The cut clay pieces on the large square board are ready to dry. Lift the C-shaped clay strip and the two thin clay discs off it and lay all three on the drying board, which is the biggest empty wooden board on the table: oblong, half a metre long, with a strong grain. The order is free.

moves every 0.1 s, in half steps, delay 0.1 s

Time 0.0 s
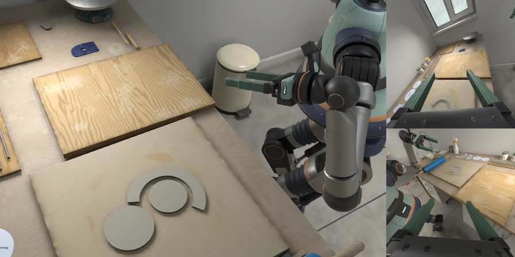C547 R543656545481551416410524536080e600678615 L532650429423535554564532570080e598696383

hold
R500496500 L500496500
R500484500e500484500 L500484500e500484500
R500470500e500468500 L500470500e502470500
R500456500e500458500 L500458500e500458500
R500448500e496452499 L500448500e495448495
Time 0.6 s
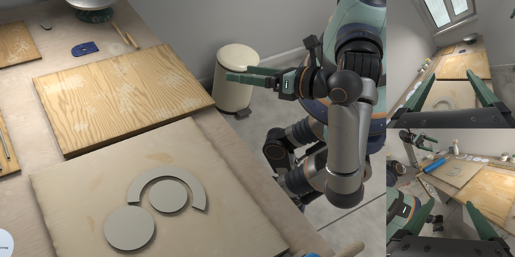C547 R543652545481551416410524536080e600674615 L532645429423535554564532570080e598692383

R500452500e498454500 L500452500e497452497
R500458500e500458500 L500456500e500458500
R500458500e500458500 L500456500e500458500
R500456500e500458500 L500458500e500458500
R500458500e500458500 L500460500e500458500
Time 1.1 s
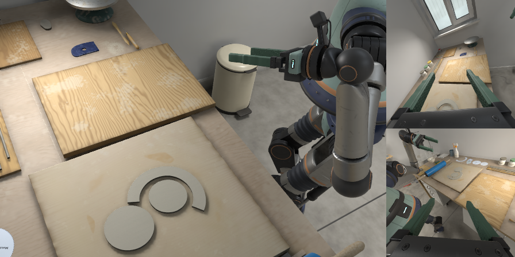C547 R543639545481552416410524536080e600662615 L532632429423535554564532570080e597679382

R500462500e502462500 L500462500e502462500
R500462500e502460500 L500460500e502462500
R500466500e504464501 L500466500e503466505
R500478500e506474501 L500480500e504480507
hold
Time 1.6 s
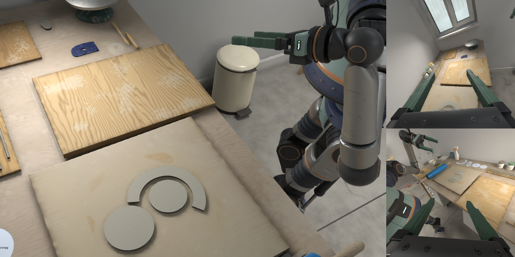C547 R543628545481551416410524536080e600651615 L532622429423535554564532570080e598669383

hold
hold
hold
hold
L494504499504494499500
L485514494509488496495
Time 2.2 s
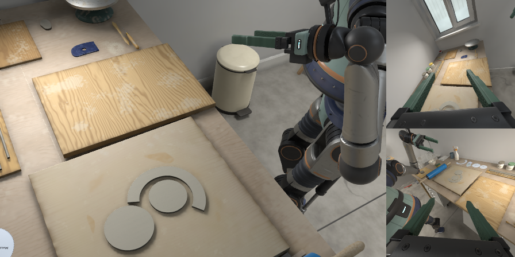C547 R543628545481551416410524536080e601649615 L532622429423535554564532570080e598668383

L474528488518478492500
R500500500 L463538483525466490491
L454548479532458487500
L448556475536452486495
L446560475537450484500
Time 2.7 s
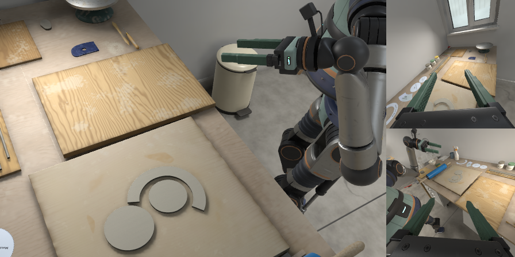C547 R543628545481551416410524536080e601649615 L524630425414532540546512588071e603675387

L446560475537450484495
L447562473539450485500
L449562471539450485496
L449562471537450484500
L449564473537448484495
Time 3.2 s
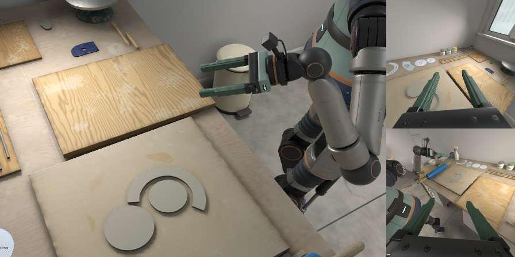C547 R543628545481552416410524536080e601649615 L509647419408537510501475597057e605680391

L453562474536450486500
L453564474539448485495
L454562477539450485500
L454564479539452485495e442502525
L456564479539452485500e447482506
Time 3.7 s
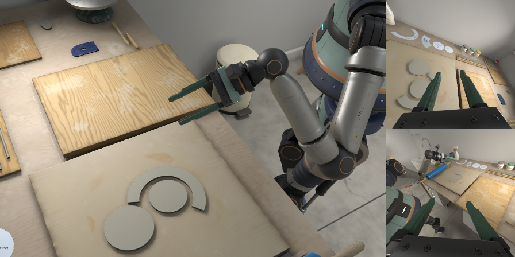C547 R543628545481552416410524536080e601649615 L497663412415550485457450575047e591682397

L456564479539450485496e449466492
L456564479537450484500e448462494
L455564481537450484495e446464501
L457562483538452487500e447466508
L459562484538452487495e448468512
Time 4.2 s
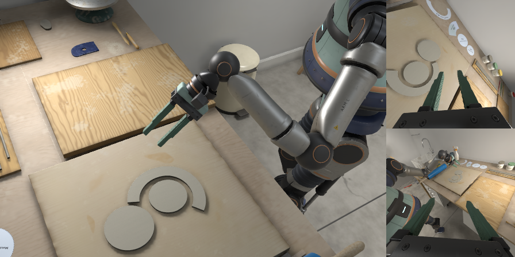C547 R543628545481551416410524536080e601649615 L483682406438572469422441520033e576675398

L457566483539450485500e446468518
L456564485539450485497e445466524
L462558489536456488500e448468527
L469546492529464491500e457470525
L477534494520474493500e466474521
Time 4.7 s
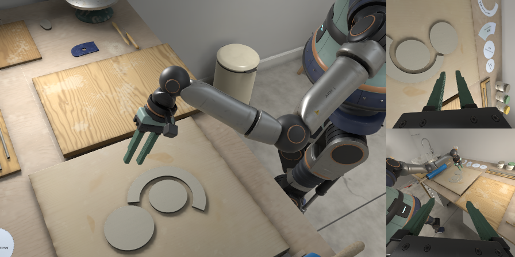C547 R543628545481552416410524536080e601649615 L472699402462589474418455464025e562666403

L486522497514484495500e478484513
L494510501507492498500
hold
L500500500
hold
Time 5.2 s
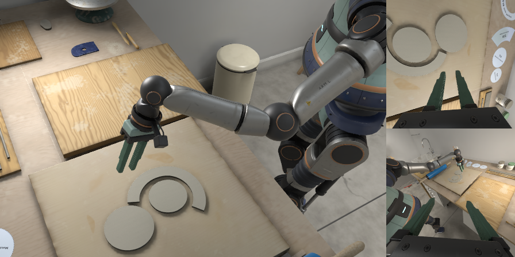C547 R543628545481551416410524536080e601649615 L468704401470593479423463448025e556662407

hold
L500506498
L502514499
L504528499
L507538498
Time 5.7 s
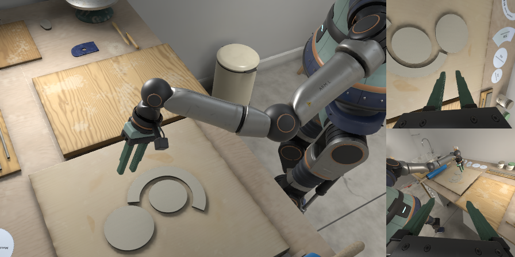C547 R543628545481551416410524536080e600649615 L469707401469593479423463448025e557662406

L509544498
L509544498
L509542498
L507538498
L504532499
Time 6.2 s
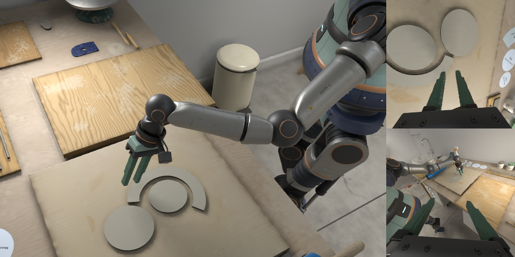C547 R543628545481551416410524536080e600649615 L471718400469593479423463448025e560666406

L500524500
L500516500
L500510500
L500506500
hold
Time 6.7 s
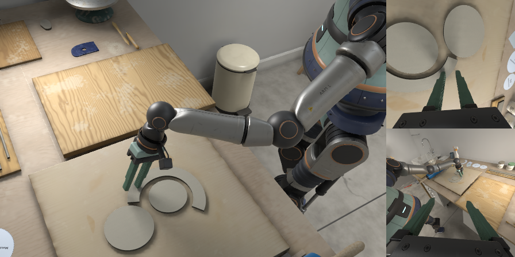C547 R544628545481551416410524536080e601649615 L471723400469593479423463448025e561668407

L500506500
hold
L500506502
L502506507500504500500
L505506514500508500500
L512504528500516498500
L517504539500526498500
L524504545500532500500
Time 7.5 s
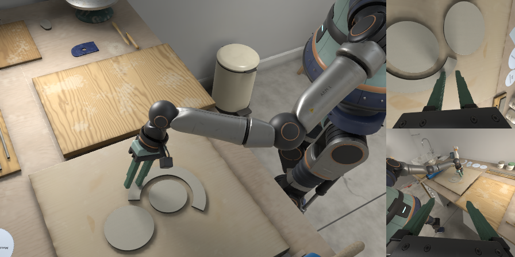C547 R543628545481551416410524536080e601649615 L472723403468593481420463453024e562669406

L532504547500534500500
L540504549500538498500
L547504544500538498500
L554506540500538498500
L562506533500538498500
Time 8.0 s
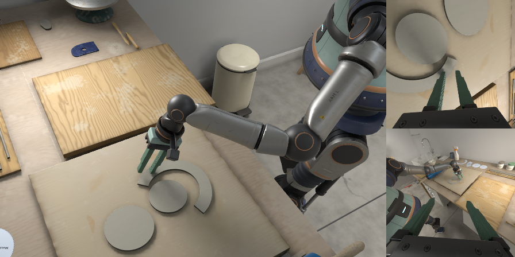C547 R543628545481551416410524535080e600649615 L481723414463593492409462481024e571671398

L568504527500536498500
L575506520500536498500
L579506515500538498500
L583506508500538498500
L580506503500536498500
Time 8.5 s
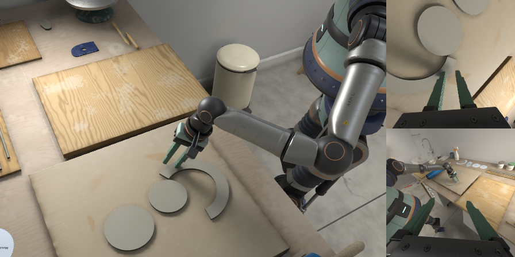C547 R543628545481551416410524535080e600649615 L499723421462593504408462512024e584664386

L576506500499534496500
L570506498499532496500e542448469
L567506496500532498500e554482482
L565506493500530498500e562504490
L566508489499528498500
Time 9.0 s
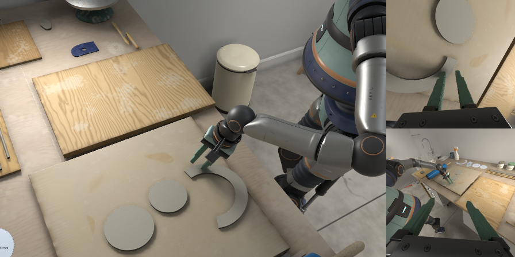C547 R543628545481551416410524535080e600649615 L517723421466593516416462539024e597651376

L558508489499526498500
L544506490499520496500
L531506493499514496500
hold
hold
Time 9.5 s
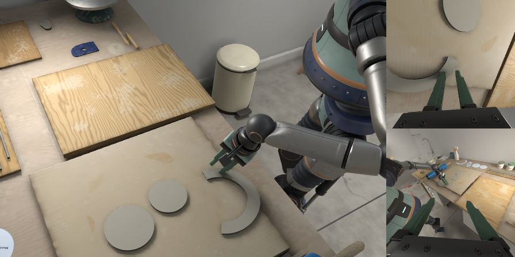C547 R543628545481551416410524535080e600649615 L529723419470593522426463556024e610654375

hold
L504502499500500498500
L507498498
L511490497503500503500
L516482494507498506500e549526512
L528476484513494513500e587552533
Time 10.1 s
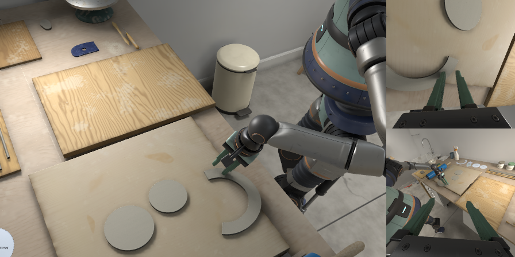C547 R543628545481551416410524536080e601649615 L531722418470592523426462556025e613655376

L541476477520492519500e616570557
L548482471525492523500e619572576
L551486469527492525500e609556584
L551490467525490525500e591548590
L549494467525490525500e573540590
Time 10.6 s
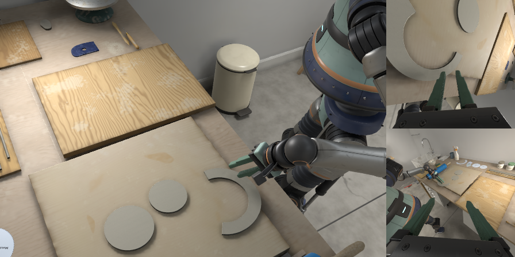C547 R543628545481551416410524536080e601649615 L541716412452580537432440541025e641670391

L549498469526490527500
L547504468524492526500
L549508467525492525500
L544510470525492523500
L535522475522492520500
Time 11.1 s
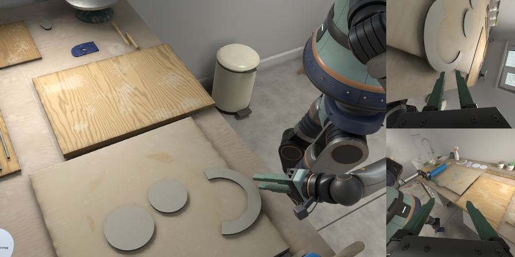C547 R543628545481551416410524535080e601649615 L555715403432555548446418518025e656678412

L523532483517494516500
L510536492511496513500
L502536499506498508500
L500526500
L500514500
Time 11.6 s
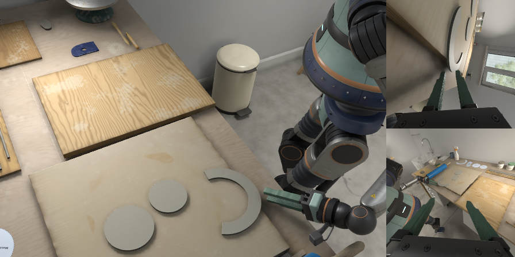C547 R543628545481551416410524536080e601649615 L560723399422537551458409503025e654683419

hold
hold
hold
L492506506
L485504513
L473504520
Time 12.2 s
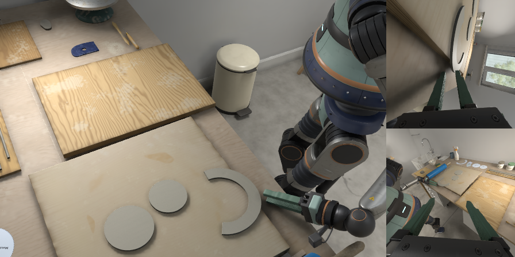C547 R544628545481551416410524536080e601649615 L560724399422537551459409503024e653684419

L465504526
L465502526
L467502527500500500496
L472500524
L479498518500500500496e492510508
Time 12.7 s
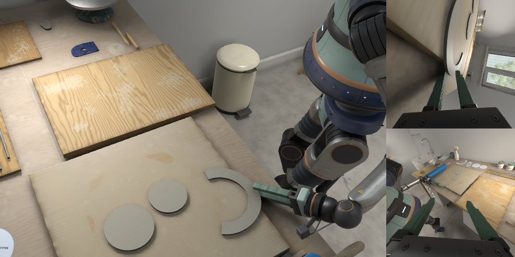C547 R544628545481551416410524536080e601649615 L553725404422538551458409503022e652686420

L490494508500500500496
L498490501500500500496
L500486500500500500496
L500486500500500500496
L500486500500500500497
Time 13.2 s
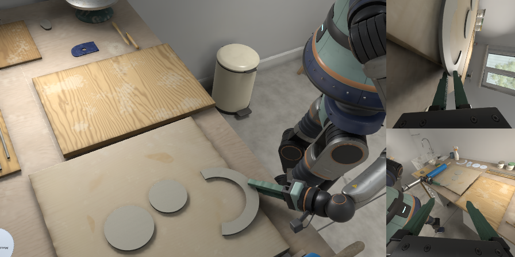C547 R543628545481551416410524536080e601649615 L550723407422538551458409503012e651686420

L500488498500500500497
hold
L500498500500500500497
hold
hold
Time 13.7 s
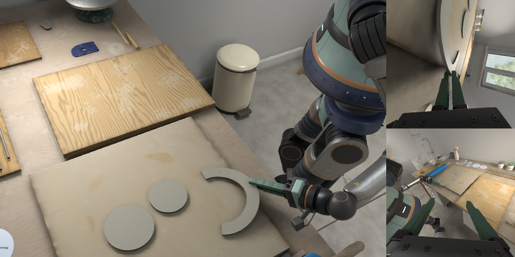C547 R543628545481551416410524536080e601649615 L550720407422538551458409503005e652686420

L500486500502500500506
L500466502503500503500
L499442504502502507500
L494424509504502509500
L479414518506502510500
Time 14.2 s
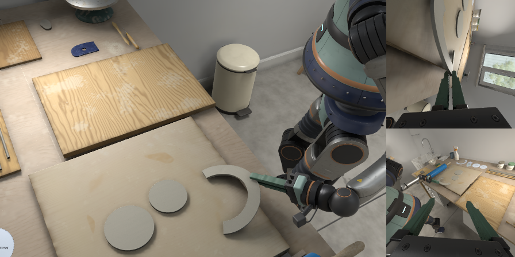C547 R543628545481551416410524536080e601649615 L550713407422535552460408502006e653684419

L464414528508504510500
L450426537506506508500e474510479
L435436546504508507500
L425456556504510507500
L419472561503510505500
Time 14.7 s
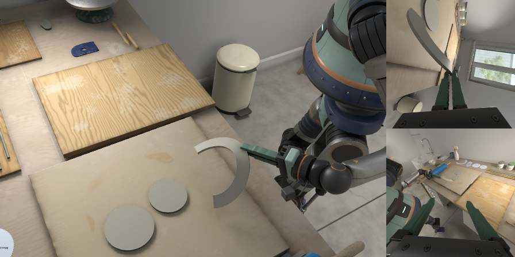C547 R543628545481551416410524536080e601649615 L539693416422527557466406499006e649685414

L417482562501508502500
L415486562501508502500
L415492564500510502500
L415498562500510500500e410514480
L415500564500510500500e404512489
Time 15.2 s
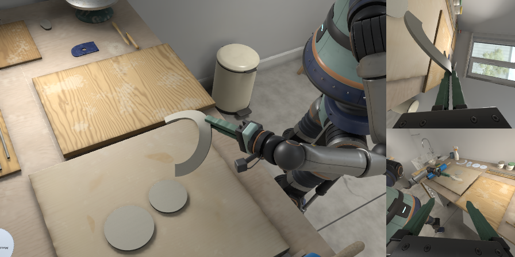C547 R543628545481552416410524536080e601649615 L517688433427523565469405500006e629689405

L415500564498510500500e402506495
L415500564498508500500
L415500564500506500500
L415500564500504500500
L415500564498504500500
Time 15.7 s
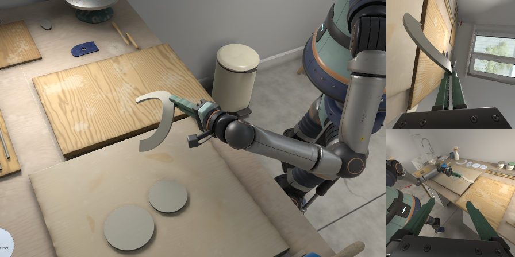C547 R543628545481552416410524536080e601649615 L493688451434524571469405503006e602690404

L415500564498504500500
L413500563500504500500e408494550
L412502565500502498500e411490561
L416504566499502498500e415482562
L416506566497500497500e419472563
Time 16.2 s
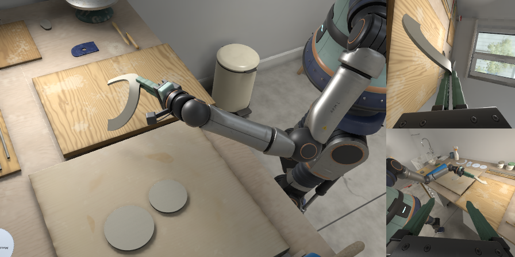C547 R543628545481552416410524536080e601649615 L472688466437525573468405505006e577688415

L414510566497500497500e420464569
L419520563495500497500
L425534562493500496500
L448550553493498494500
L473562543494500492500
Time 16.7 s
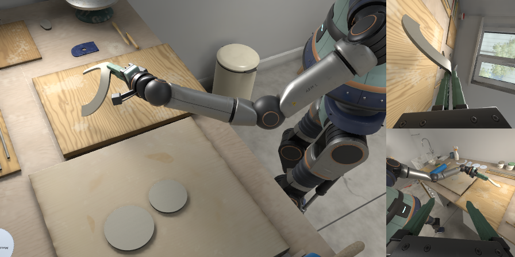C547 R543628545481552416410524536080e601649615 L447692484438530572465407509006e555677433

L503570530493500494500
L524566518493500496500
L534566512493500494500
L533562510495500495510
L524552510497500495504
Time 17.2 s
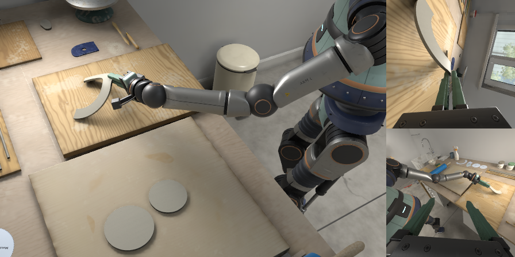C547 R543628545481552416410524536080e601649615 L448709491439538570460409515006e554677439

L515538506497500497509
L507524504
L501514502500500500508
L500506498
L506504493
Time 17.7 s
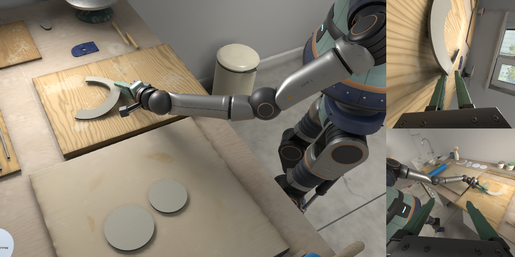C547 R543628545481551416410524536080e601649615 L452719493440541569458411516020e557680441

L519504482
L528502478
L527502480
L518498486e519516488
L510500494
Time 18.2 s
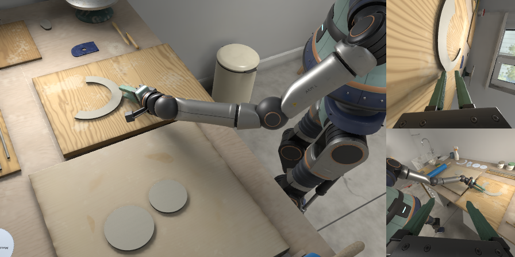C547 R543628545481551416410524536080e601649615 L457720489440541569458411516020e562684435

hold
L500500500
hold
L500498498
L504492493
L508484483499498498503
L517470463496494493500
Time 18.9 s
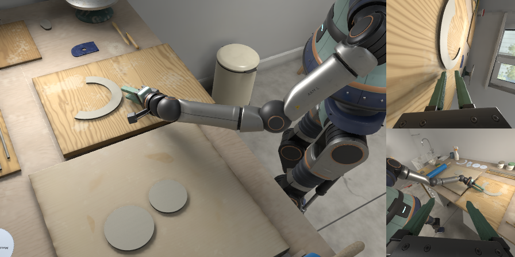C547 R543628545481551416410524536080e601649615 L458719487440541569458411516020e564686434

L524460444491488487500
L528460427488482483500
L531466415485478478500
L530476411485476476500
L528484410485476476500e513486456
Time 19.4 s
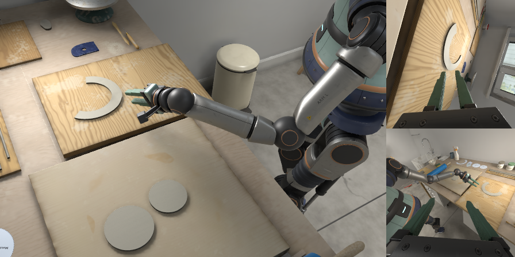C547 R543628545481551416410524536080e601649615 L465710471438555556445419518023e570685418

L529490406486476474500
L531496407486476474500
L532498403483476475500
L534502403483478475500
L534504401483478475500
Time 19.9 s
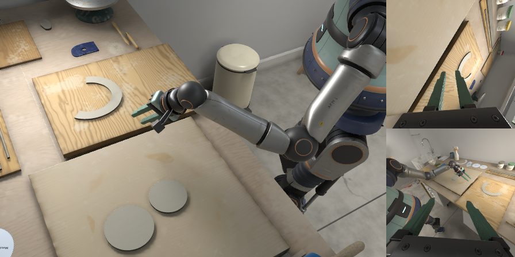C547 R543628545481551416410524536080e601649615 L473707446443575533424436514023e573680406

L534508401485478476500
L536514395485478476500
L538520394485478478500
L538526394486480480500
L534530403488484483500
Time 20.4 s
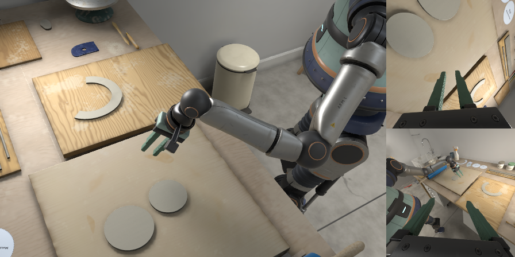C547 R543628545481551416410524536080e601649615 L483710417456589510410456504023e576673396

L529538414491488487500
L524542434494494492500
L517538455497496495500
L508530475e510510502
L502522490
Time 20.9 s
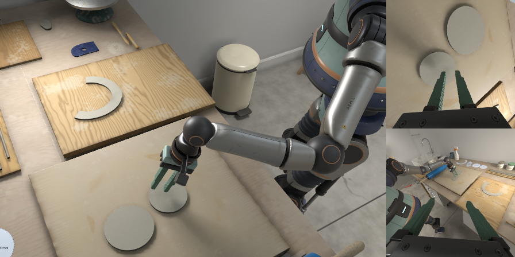C547 R543628545481551416410524536080e601649615 L490720397466594500406466498023e581670391

L500514498
hold
hold
L517502508500506500500
L537502515500512500500
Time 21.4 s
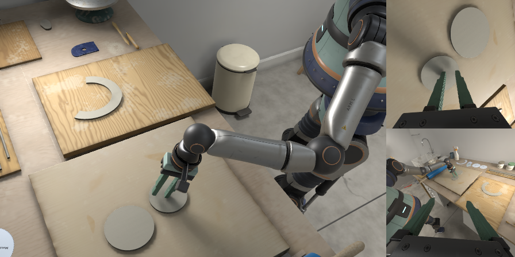C547 R543628545481551416410524536080e600649615 L490723396466594500406466498023e582672392

L564504526498520500500
L586504535500528500500
L599504540500532498500
L603504543500534498500
L602504545500534498500
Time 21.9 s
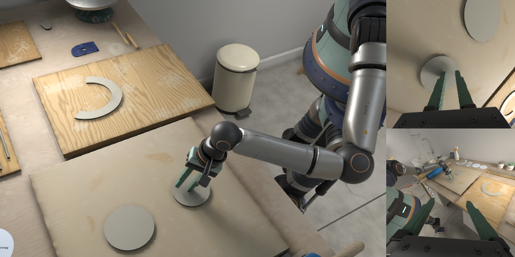C547 R543628545481551416410524535080e600649615 L508723403466594506408465517023e598671385

L599504542500532498500
L595504540500530498500
L580504534500524498500
L556504524500518498500
L532500514500510498500
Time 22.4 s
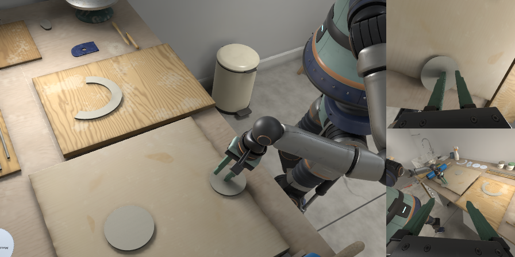C547 R543628545481551416410524535080e600649615 L533723413468594515416465542023e620670384

L517494506502504499500
L510486502505502503500
L513480499510500511500
L520478495516498518500
L527478492521496524500
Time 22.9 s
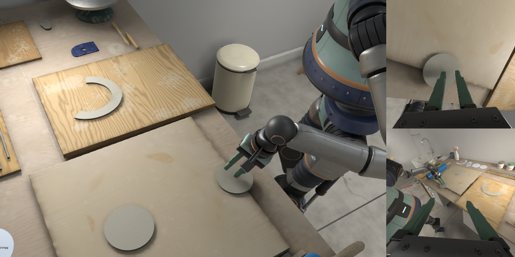C547 R543628545481551416410524535080e600649615 L539720415466592520419461544023e628670386

L531480489524496526500
L532486487526496529500
L530492485526496529500e570524577
L531496483525496531500e553536587
L530500485525496531500e538532581
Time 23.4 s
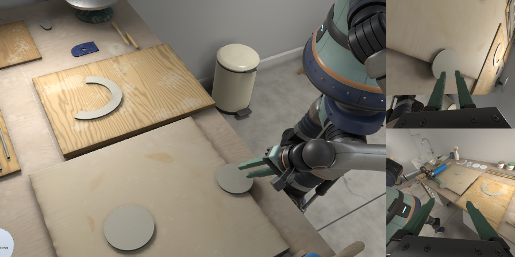C547 R543628545481551416410524536080e600649615 L546715411444574537431434529023e650674401

L530504485524496528500e525524566
L528508484522498528500
L524520487523498526500
L516530492520498521500
L509536496513498515500
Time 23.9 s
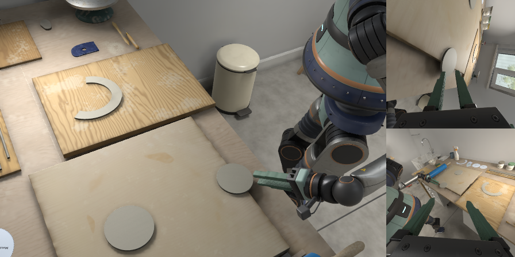C547 R543628545481551416410524536080e601649615 L554716407427550548449415511023e656682419

L504536499506500508500
L502526500503500503500
L500514500
L500508500
hold
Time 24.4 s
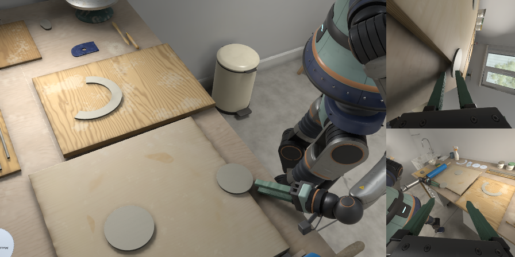C547 R543628545481551416410524536080e601649615 L556725406422537551458409502023e653686423

hold
L491502504
L482502508
L472500516
L469500519500500500496
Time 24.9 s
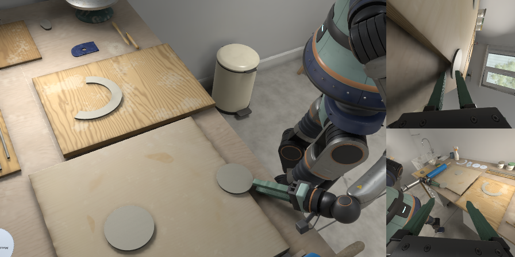C547 R544628545481551416410524536080e601649615 L554725407422537551458409502023e653686422

L472500516
L479498511500500500496
L488494505
L498490501500500500496
L500486500
